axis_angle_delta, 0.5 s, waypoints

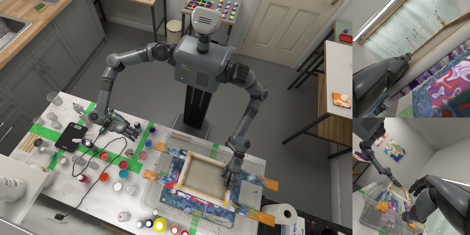R 536 -204 367, 1 63 -77, 1 77 63, 55, tips 17 11 124, 27 82 125, 6 83 125, -16 82 121. L 480 395 190, 47 3 -88, -88 -5 -47, 28, tips 58 -103 73, 33 -143 97, 6 -153 101, -22 -144 97. Base. Camera 804 177 1365, -42 -18 -89, -41 91 1

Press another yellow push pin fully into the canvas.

right position: 0.3 0.1 -0.2; rotation: 0.22 -0.24 0.95 0.4; thumb: 0.0 -0.1 0.0; index: 0.0 0.0 0.0; middle: 0.0 0.0 0.0
left position: -0.2 0.1 -1.9; rotation: -0.57 -0.59 0.58 0.5; gripper: 2.8; index: 0.0 0.0 0.0; ring: 0.0 0.0 -0.1
base: 0.0 0.0 0.0
